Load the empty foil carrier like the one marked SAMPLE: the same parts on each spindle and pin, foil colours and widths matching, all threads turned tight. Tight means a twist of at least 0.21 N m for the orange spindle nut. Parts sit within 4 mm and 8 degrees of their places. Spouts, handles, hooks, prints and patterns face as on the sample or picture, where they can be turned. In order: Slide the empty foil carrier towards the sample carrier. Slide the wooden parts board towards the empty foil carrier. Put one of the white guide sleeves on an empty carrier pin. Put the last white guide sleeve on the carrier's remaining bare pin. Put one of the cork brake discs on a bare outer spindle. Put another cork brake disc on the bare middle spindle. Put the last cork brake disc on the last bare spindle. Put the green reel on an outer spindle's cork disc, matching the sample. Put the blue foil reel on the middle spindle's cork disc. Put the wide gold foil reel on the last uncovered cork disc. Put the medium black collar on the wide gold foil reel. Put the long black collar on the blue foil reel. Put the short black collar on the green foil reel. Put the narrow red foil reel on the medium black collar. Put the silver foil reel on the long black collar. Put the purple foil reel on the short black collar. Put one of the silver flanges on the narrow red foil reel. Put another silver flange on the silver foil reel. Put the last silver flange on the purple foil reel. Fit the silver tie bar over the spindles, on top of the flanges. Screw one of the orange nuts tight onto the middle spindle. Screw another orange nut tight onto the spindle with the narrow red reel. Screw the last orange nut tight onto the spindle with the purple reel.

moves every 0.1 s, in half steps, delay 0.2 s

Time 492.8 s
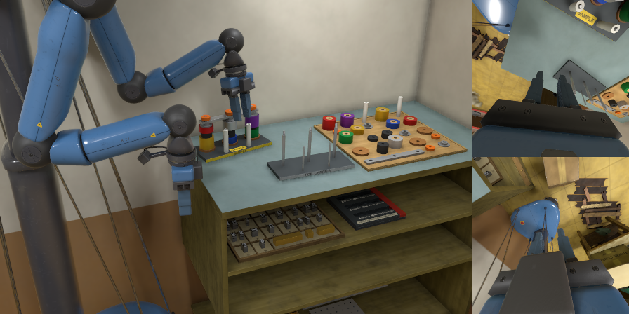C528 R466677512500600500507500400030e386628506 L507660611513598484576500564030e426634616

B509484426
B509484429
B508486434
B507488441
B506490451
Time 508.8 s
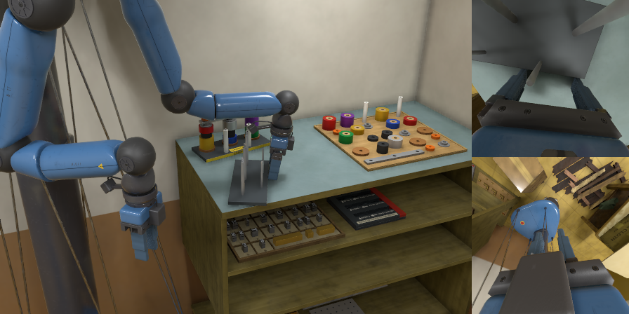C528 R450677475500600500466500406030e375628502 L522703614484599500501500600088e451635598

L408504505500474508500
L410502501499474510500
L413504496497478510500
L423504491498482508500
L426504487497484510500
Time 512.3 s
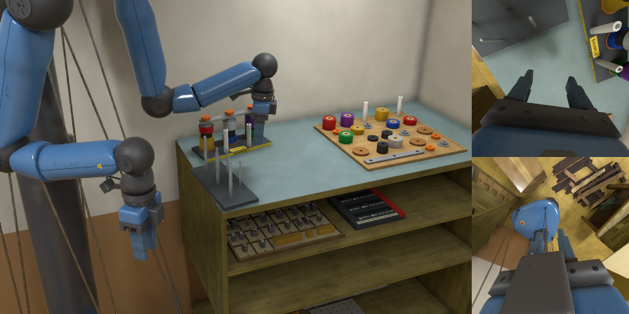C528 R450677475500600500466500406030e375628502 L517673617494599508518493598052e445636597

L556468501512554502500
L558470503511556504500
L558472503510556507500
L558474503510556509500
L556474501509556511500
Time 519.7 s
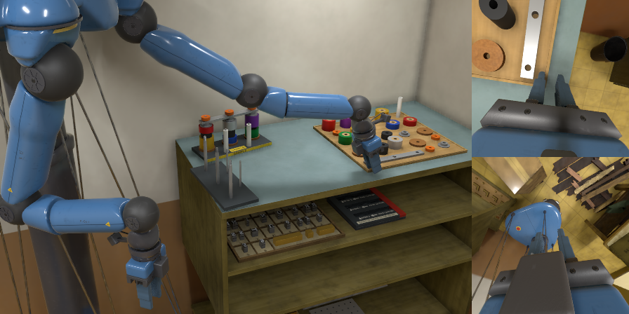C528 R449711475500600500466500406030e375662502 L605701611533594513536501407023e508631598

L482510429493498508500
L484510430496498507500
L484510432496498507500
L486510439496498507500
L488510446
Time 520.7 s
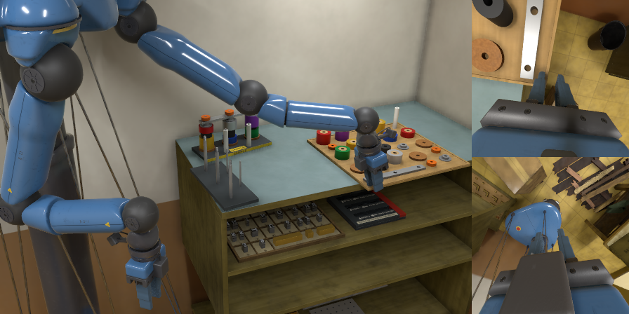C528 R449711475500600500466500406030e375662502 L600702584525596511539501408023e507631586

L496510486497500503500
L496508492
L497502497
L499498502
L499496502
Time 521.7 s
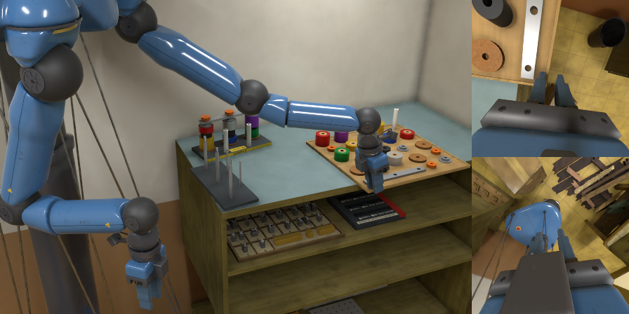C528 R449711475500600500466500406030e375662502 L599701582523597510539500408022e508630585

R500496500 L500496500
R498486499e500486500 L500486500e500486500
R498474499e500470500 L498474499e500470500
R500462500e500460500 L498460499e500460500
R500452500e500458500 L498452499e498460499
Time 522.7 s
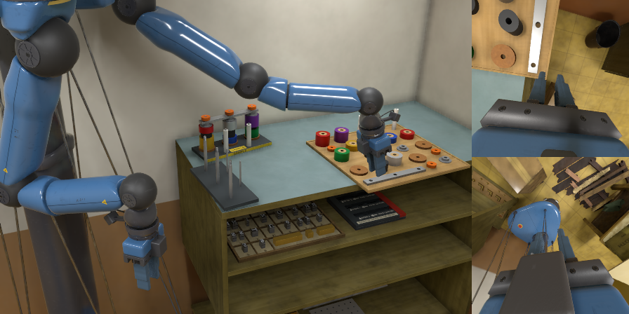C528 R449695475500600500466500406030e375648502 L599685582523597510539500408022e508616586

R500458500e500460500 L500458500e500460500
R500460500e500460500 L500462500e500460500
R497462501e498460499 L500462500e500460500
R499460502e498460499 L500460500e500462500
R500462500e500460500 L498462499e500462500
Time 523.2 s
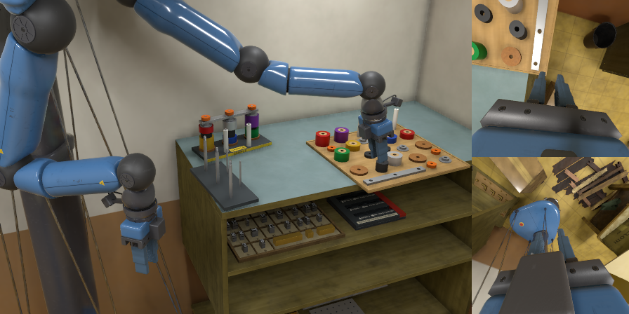C528 R449684475500600500466500406030e375637502 L600674582523597510539500408022e508605586

R501466498e499458502 L497466501e500458500
R500476500e497462501 L500476500e503458499
Re498480499 L500488500e503476499
hold
R500498500
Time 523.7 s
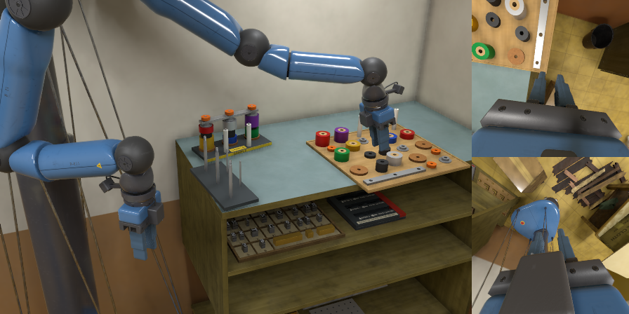C528 R449677475500600500466500406030e375627502 L599667582523597510539500408022e508595585

hold
hold
L493498517501500498500
L484498539501500496500
L471500564502500494500
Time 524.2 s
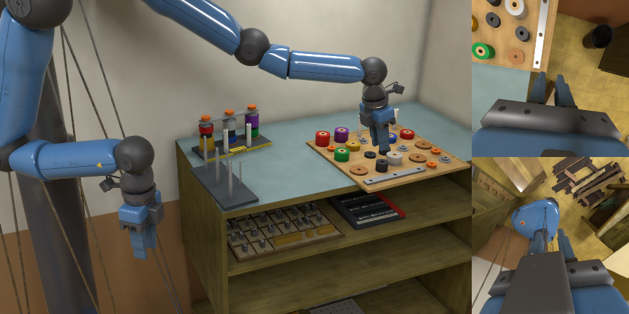C528 R450677475500600500466500406030e375628502 L599667583523597510539500408022e507597586

L464500581503500490500
L459512592505500489500
L460524594506500487500
L463538591507500485500
L465548585507500485500
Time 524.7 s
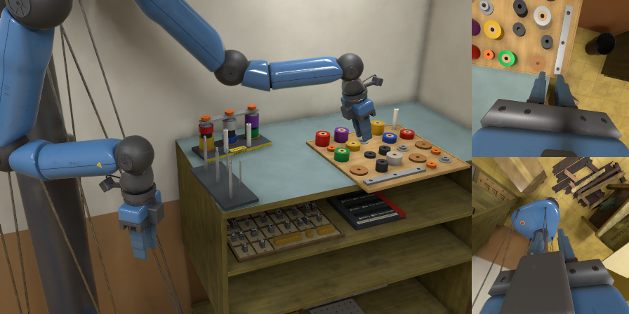C528 R449677475500600500466500406030e375628502 L590669605532594513539500408022e491615596

L465556579506498487500
L469558572505498489500
L475552561505500491500
L479544548504500493540
L486530531502500494540
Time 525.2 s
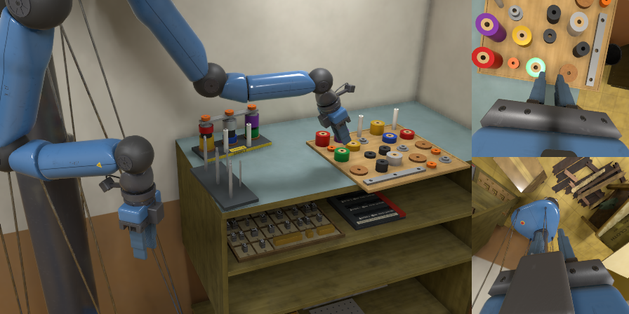C528 R449677475500600500466500406030e375628502 L581684626542589518539500408022e478624602

L492518518501500498540
L495508509500500500540
L499502504500500500536
L500500500
hold
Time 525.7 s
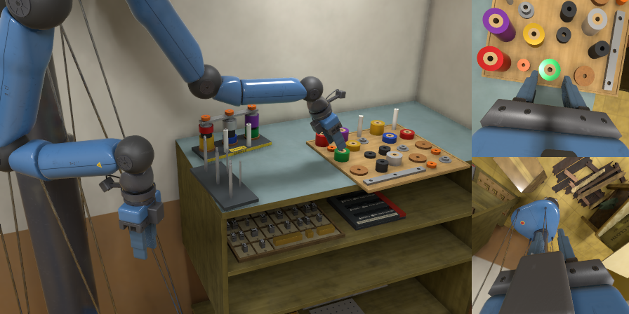C528 R450677475500600500466500406030e375628502 L579689631544588518539500408061e475625604

hold
hold
hold
L502514494502500501500
L505530489
L503542490
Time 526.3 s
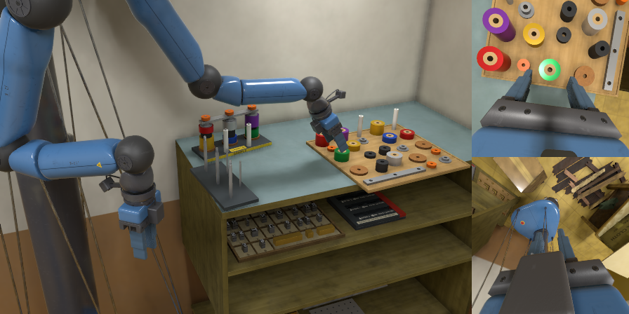C528 R449677475500600500466500406030e375628502 L579690630544588519539500408070e476625603

L501548496
L500540500
L500526500
L498516499
R498500499 L498510499
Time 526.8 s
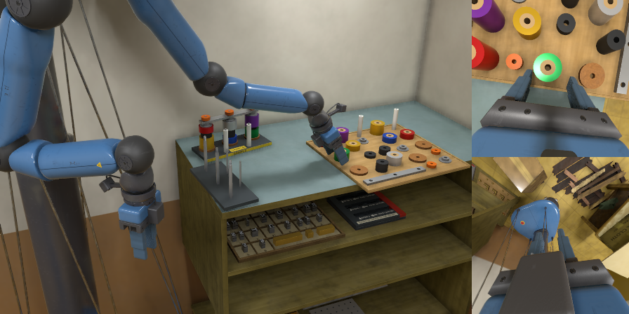C528 R450677475500600500466500406030e375628502 L579701629544588519539500408070e480623604

L494508498
L487508496
L480508492499500504500
L471508487498500508500
L457508482497500510500
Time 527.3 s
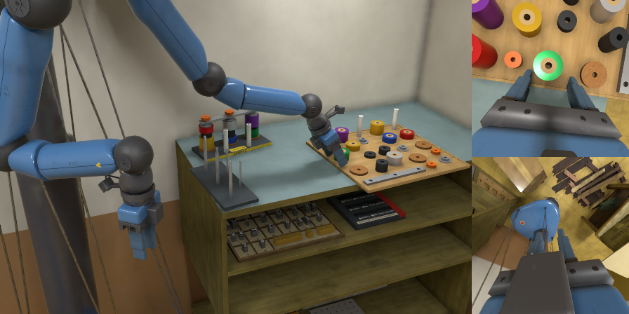C528 R449677475500600500466500406030e375628502 L579701629545587519540500408070e478624603

L446508479496500511500
L437510474496498513500
L434510471496498513500
L429510472496498513500
L425510470493500515500
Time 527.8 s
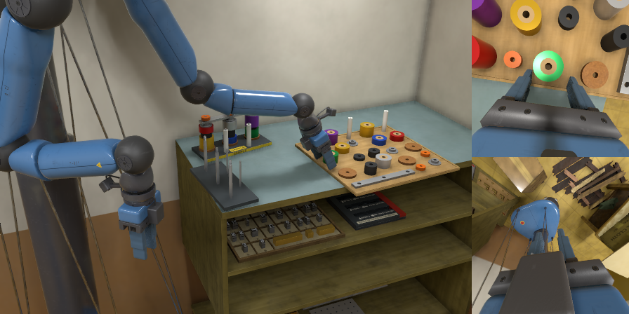C528 R449677475500600500466500406030e375628502 L566701623537591517541500409070e467629600

L424510468493500515500
L424510468495498515500
L424510468495498515500
L424510468493498515500
L424510468493498515500
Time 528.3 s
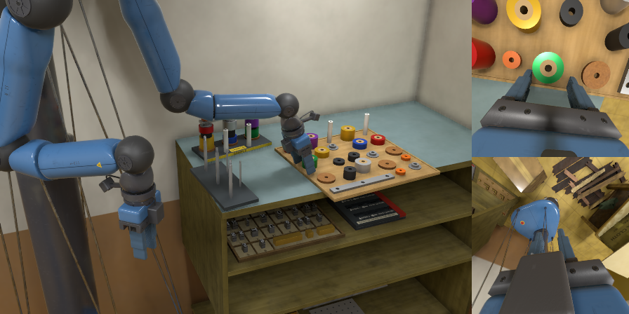C528 R449677475500600500466500406030e375628502 L548702615527595513542500409070e453634597

L424510468495498515500
L424510468493500515500
L424512470493500515500
L424512470495498515500
L425512470493498515500
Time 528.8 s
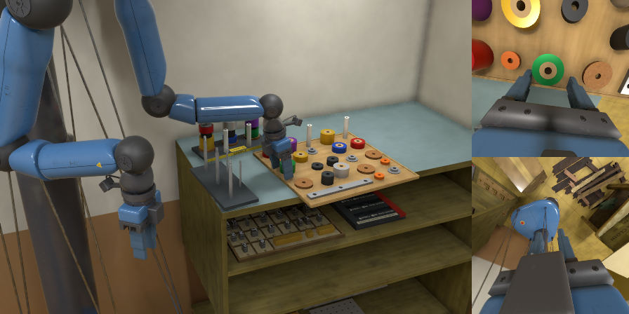C528 R449677475500600500466500406030e375628502 L530702607517598508543500410070e441636595

L429512472493498515500
L437512474496498513500
L444510478496500511500
L449510482497500510500
L457510484497500510500
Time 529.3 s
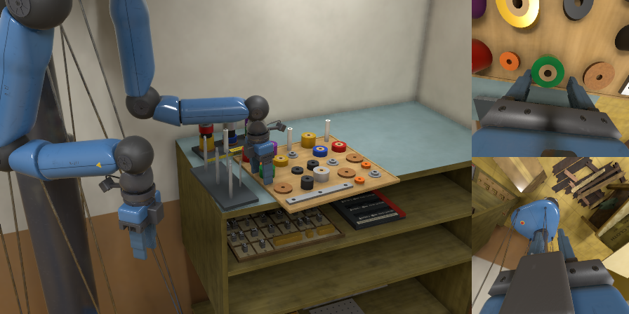C528 R449677475500600500466500406030e375628502 L514702601507600504544500410070e431636594

L462510486
L472510489498500506500
L479510493498500506500
L485510495
hold
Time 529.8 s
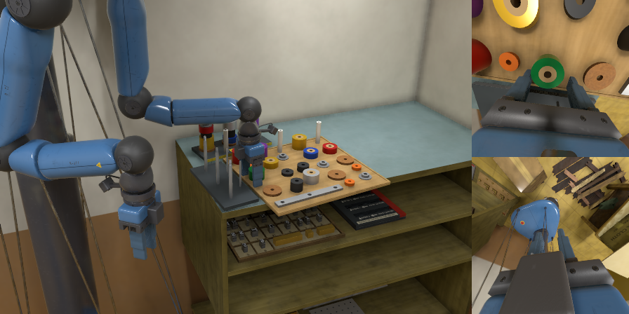C528 R449677475500600500466500406030e375628502 L508703598504600502544500410070e427636594

L490504497
L492498500
L494498500
hold
hold
L494480498
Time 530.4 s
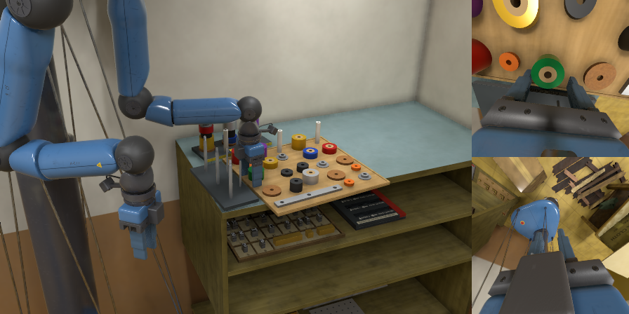C528 R449677475500600500466500406030e375628502 L508702598503600502544500410070e427636594

L496462501499500502462
L503446509
L514438523500498500500
L527438548503492497500
L537446570504486493500
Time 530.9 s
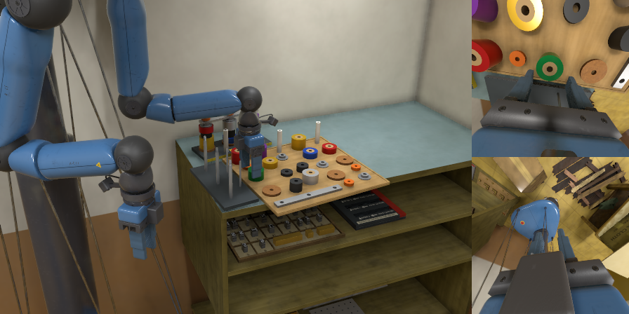C528 R449677475500600500466500406030e375628502 L509692600503600501545500411050e428636594

L546456581505482489500
L546466586507480490500
L547474590509480490500
L547480590510480488500
L546488588510482488500
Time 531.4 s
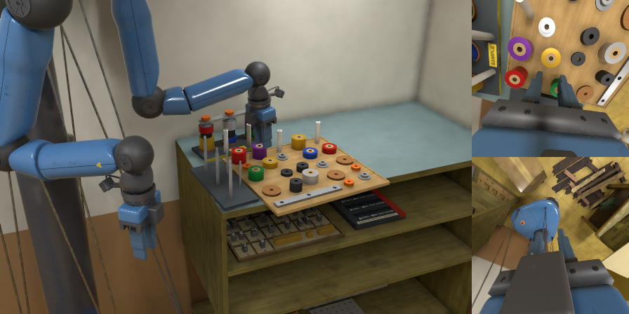C528 R449677475500600500466500406030e375628502 L521680622510599508559500419032e439636596

L545496585509484490500
L538500573506486494500
L530500558506490495500
L519498540505494497500
L512498523
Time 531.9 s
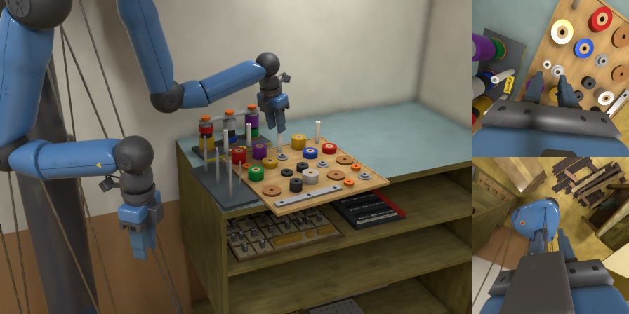C528 R449677475500600500466500406030e375628502 L532679643516597516570500428032e450634602

L505500510501498498500
hold
hold
hold
hold
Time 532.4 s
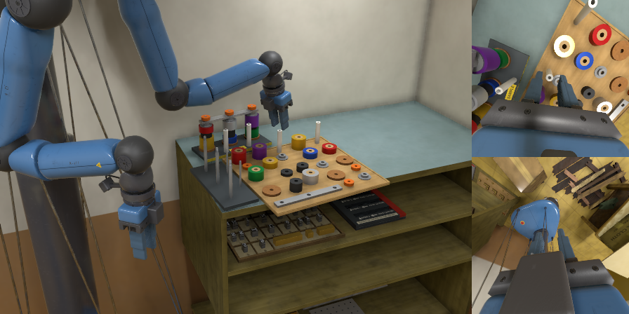C528 R449677475500600500466500406030e375628502 L533679646517597517571500429032e452634603

L500512500
L499526502
L499536502
L500538500
L498530499
L498518499
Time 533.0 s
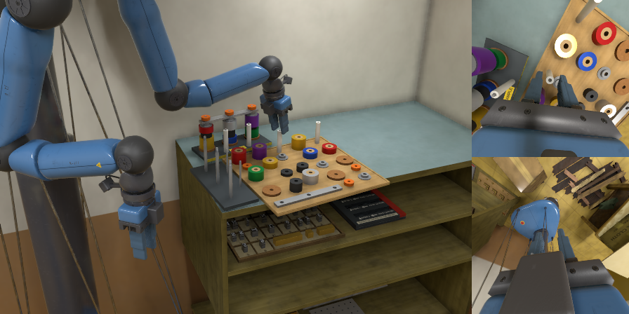C528 R449677475500600500466500406030e375628502 L533685647517597517571500429032e451634603

L500508500501502498500
hold
L500500500500500500500
L500498500500500500478
hold
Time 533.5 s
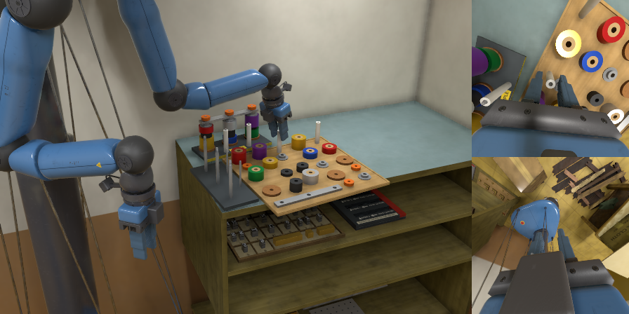C528 R449677475500600500466500406030e375628502 L533689647517597517570500429032e451634603

hold
L500500500
hold
hold
hold
hold
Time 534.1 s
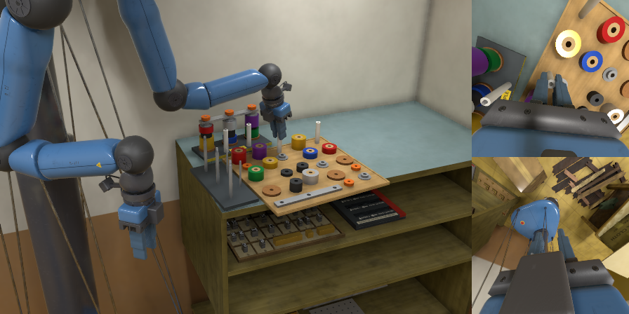C528 R449677475500600500466500406030e375628502 L533689647517597517570500429015e450634603

L500482500500500500494
L497464495
L488450477
L476444457
L467442439500504500500
L460446427
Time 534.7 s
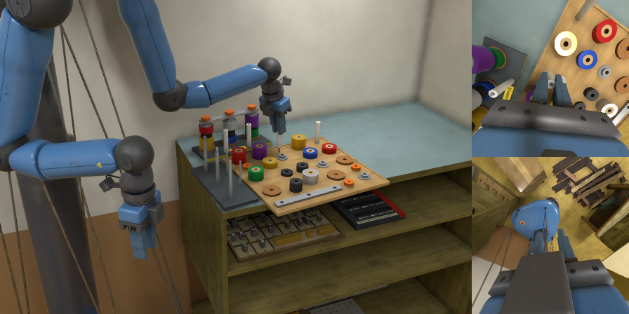C528 R449677475500600500466500406030e375628502 L532680644518597518570500429015e448635601

L456450421499504502500
L454454419499506502500
L453464416497508501500
L452474414498506499500
L452484414500506500500
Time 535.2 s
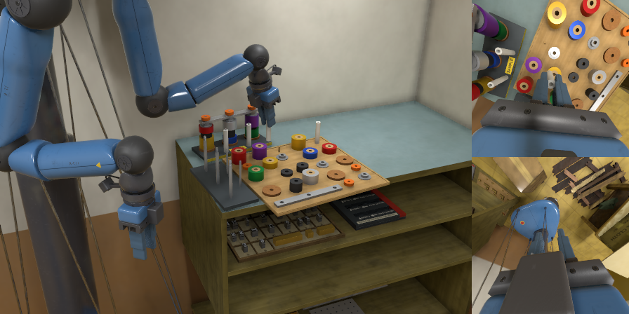C528 R449677475500600500466500406030e375628502 L520666623518597517567500426015e435636595

L450492411499506502500
L450496411497506501500
L453500416498506499500
L461502429
L470502442499502502500
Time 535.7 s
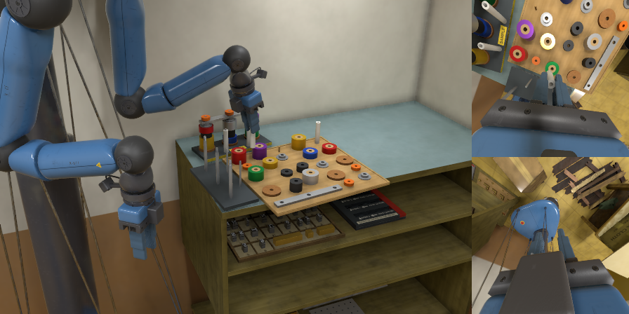C528 R449677475500600500466500406030e375628502 L507663599520597516563500422015e420636596

L479502460499502502500
L487500475
hold
L499500497
hold
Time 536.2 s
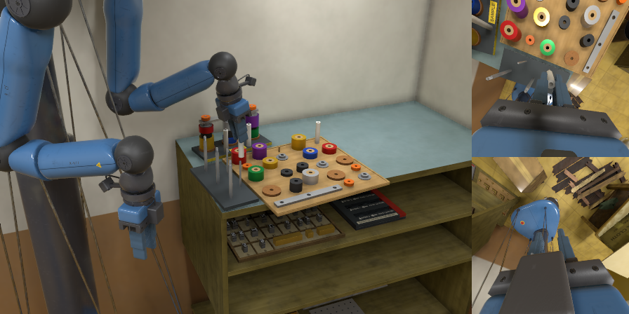C528 R449677475500600500466500406030e375628502 L501663587520597515561500421015e417635599

hold
L500500500
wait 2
L500508500
L500518500
L500526500
L500534500
